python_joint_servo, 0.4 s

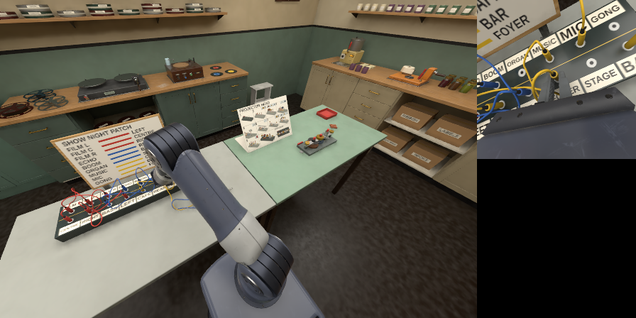R joints -20 56 81 -72 20 95, 664 141 80, 64 -11 -76, -18 -98 0, 12. Torso joints 584. Base. Head -31 45. Camera 9 111 762, 60 -37 -71, -52 -85 0
arm.servo_j([-0.344, 0.978, 1.418, -1.257, 0.346, 1.659])
arm.gripper.move(0.012)
torso.move(0.584)
base.move(0.000, 0.000, 0.000)
head.move(-0.549, 0.787)

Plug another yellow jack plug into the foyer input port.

arm.servo_j([-0.342, 1.011, 1.410, -1.289, 0.333, 1.694])
arm.gripper.move(0.000)
